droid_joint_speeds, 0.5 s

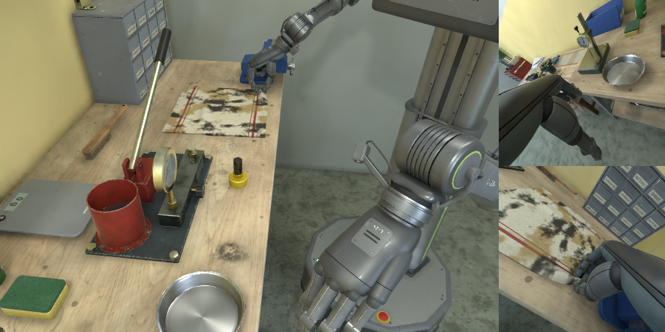R joints -45 38 132 -3 -61 66, 214 -520 18, 2 -2 -100, 74 -67 3, 8, tips 18 43 148, 28 71 148, 8 66 149, -12 48 78, -26 47 71. L joints 31 12 94 8 -86 9, 728 266 139, 0 0 -100, -100 0 0, 114, tips 18 13 147, 25 -124 148, 5 -124 149, -15 -125 145, -33 -123 122. Torso joints 932. Camera 1015 423 619, -49 -62 -61, -78 62 0

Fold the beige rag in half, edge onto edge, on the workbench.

[0.01, 0.01, 0.00, 0.01, 0.00, 0.01, 1.00, 0.000, 0.009, 0.001, 0.000, 0.000, 0.000, 0.000, -0.004, 0.002, 0.000, 0.000, 0.000, 0.000, 0.000, 0.000, 0.00, 0.00, 0.00, 0.00, 0.00, 0.00, 0.00, 0.000, 0.000, 0.000, 0.000, 0.000, 0.000, 0.000, 0.000, 0.000, 0.000, 0.000, 0.000, 0.000, 0.000, 0.000, 0.000]
